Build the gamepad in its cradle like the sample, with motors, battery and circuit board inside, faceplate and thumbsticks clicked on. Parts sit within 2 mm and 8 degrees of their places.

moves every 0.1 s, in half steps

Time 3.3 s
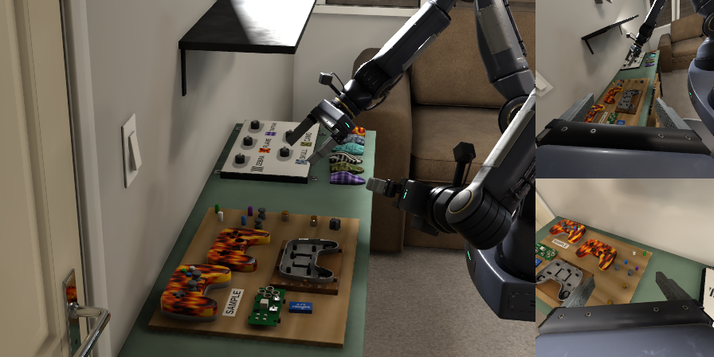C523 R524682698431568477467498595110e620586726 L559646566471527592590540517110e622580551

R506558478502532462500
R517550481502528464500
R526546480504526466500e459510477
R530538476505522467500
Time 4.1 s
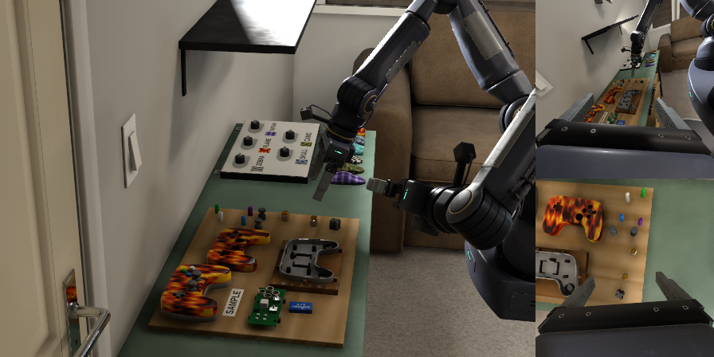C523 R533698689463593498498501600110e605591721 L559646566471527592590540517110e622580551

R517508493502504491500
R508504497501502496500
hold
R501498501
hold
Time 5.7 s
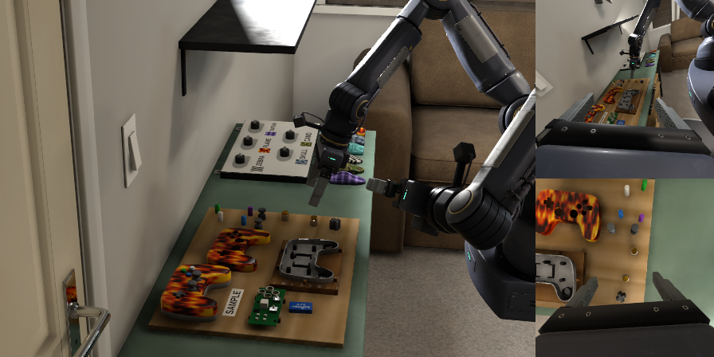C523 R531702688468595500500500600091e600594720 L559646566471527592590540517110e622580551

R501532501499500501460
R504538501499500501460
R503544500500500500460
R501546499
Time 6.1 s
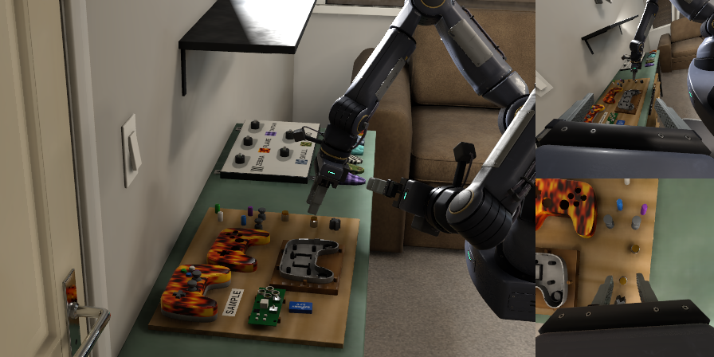C523 R532711688468595500501500600034e595597718 L560646566471527592590540517110e622580551

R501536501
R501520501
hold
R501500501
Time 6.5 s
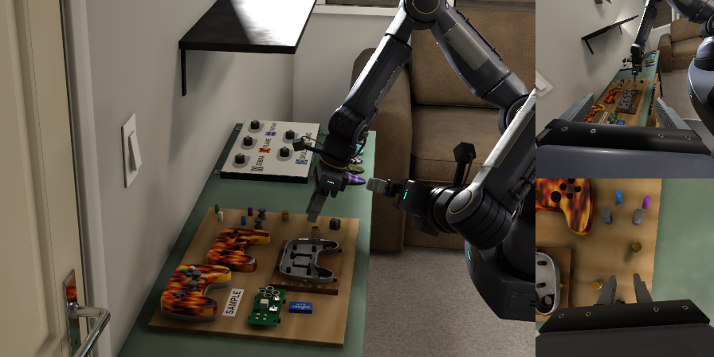C523 R531715688468595500500500600030e592599717 L560646566471527592590540517110e622580551

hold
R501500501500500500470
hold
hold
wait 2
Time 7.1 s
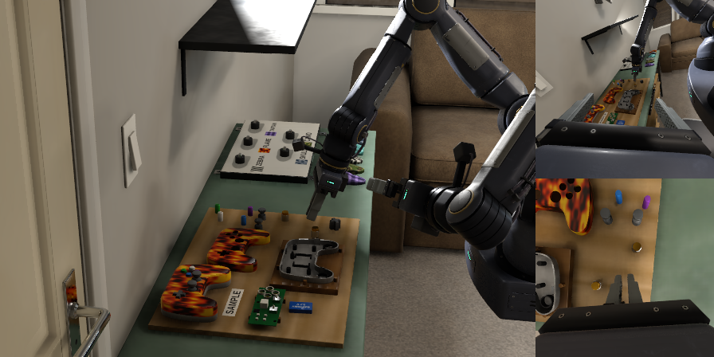C523 R531715688468595500500500600003e592599717 L560646566471527592590540517110e622580551

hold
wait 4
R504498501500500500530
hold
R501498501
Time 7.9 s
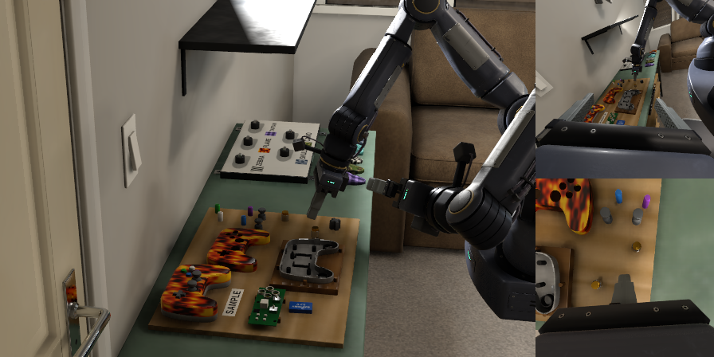C523 R532715688468595500500500600000e592599717 L559646566471527592590540517110e622580551

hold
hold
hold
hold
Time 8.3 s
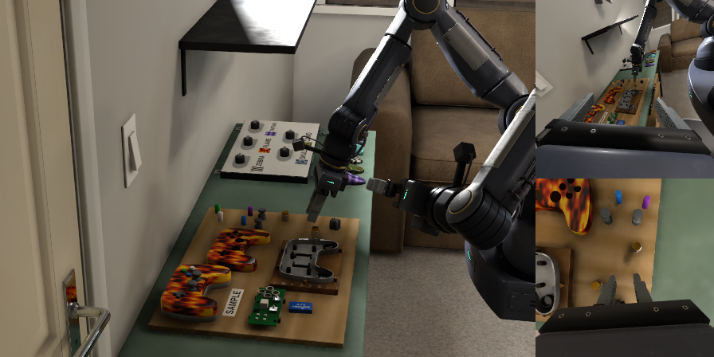C523 R531715688468595500500500600030e592599717 L560646566471527592590540517110e622580551

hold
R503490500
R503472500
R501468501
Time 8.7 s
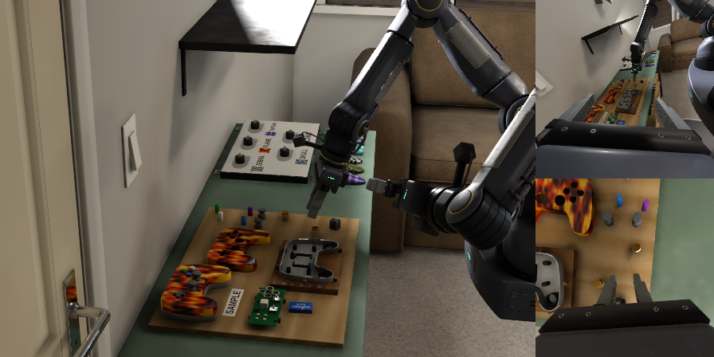C523 R531711688468595500500500600030e593598717 L559646566471527592590540517110e622580551

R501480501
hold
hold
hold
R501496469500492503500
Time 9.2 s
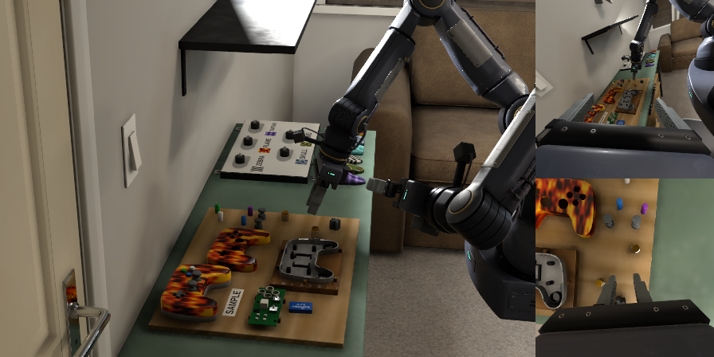C523 R531710688468595500500500600030e595597718 L559646566471527592590540517110e622580551

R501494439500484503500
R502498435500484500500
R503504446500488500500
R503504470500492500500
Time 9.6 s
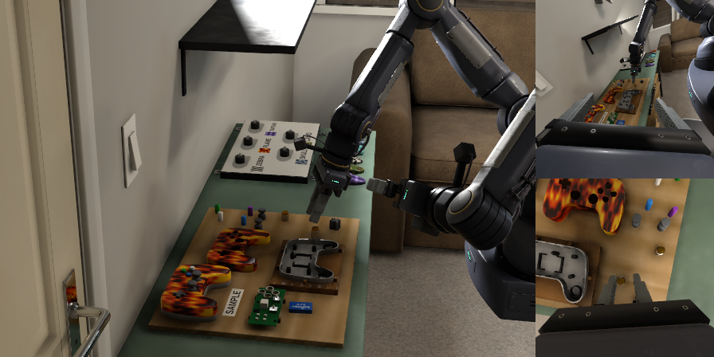C523 R531710675467594497490500599030e591598713 L559646566471527592590540517110e622580551

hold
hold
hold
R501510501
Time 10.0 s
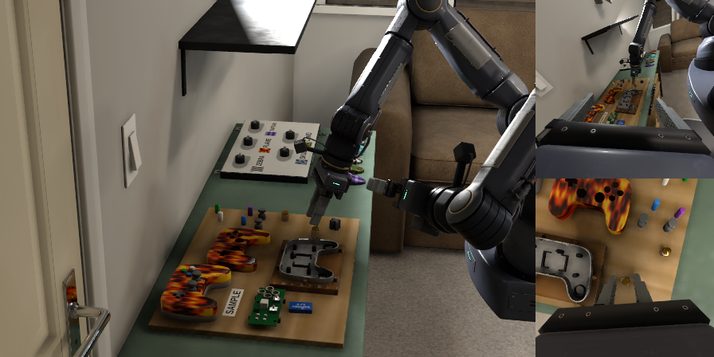C523 R531710674467594496488500599030e591598712 L560646566471527592590540517110e622580551

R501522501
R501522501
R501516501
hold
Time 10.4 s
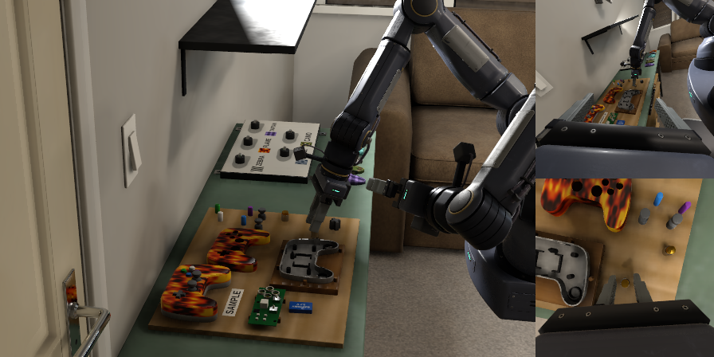C523 R531715674468595496488500599030e588600711 L559646566471527592590540517110e622580551

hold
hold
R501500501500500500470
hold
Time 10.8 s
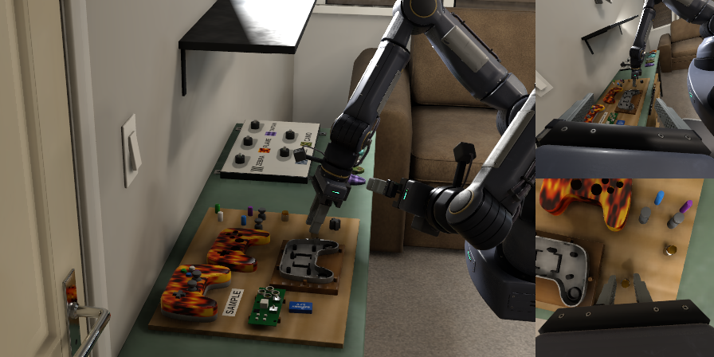C523 R531715674468595496488500599030e588600711 L560646566471527592590540517110e622580551

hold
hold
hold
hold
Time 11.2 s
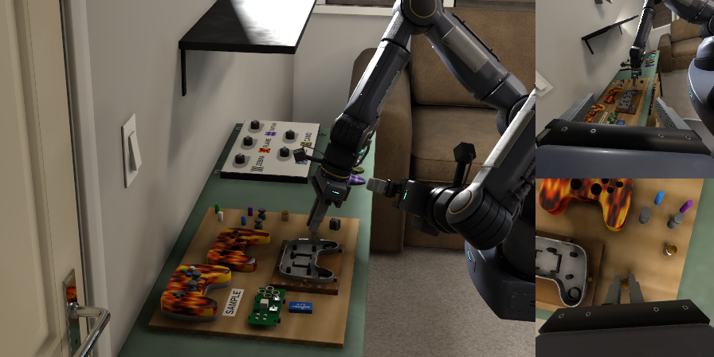C523 R531715674468595497488500599013e588600711 L560646566471527592590540517110e622580551

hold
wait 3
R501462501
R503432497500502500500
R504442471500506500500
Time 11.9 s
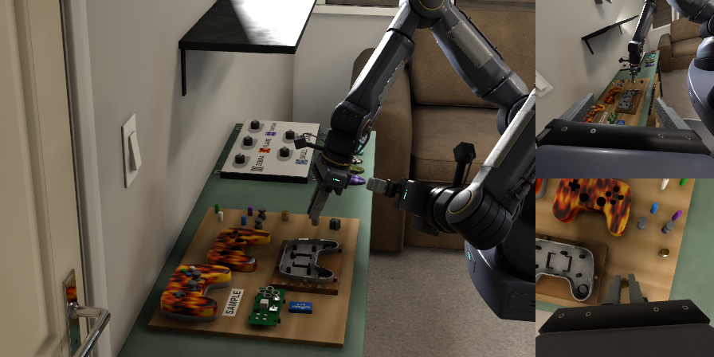C523 R531706673467594497490500599013e592597713 L560646566471526592590540517110e622580551

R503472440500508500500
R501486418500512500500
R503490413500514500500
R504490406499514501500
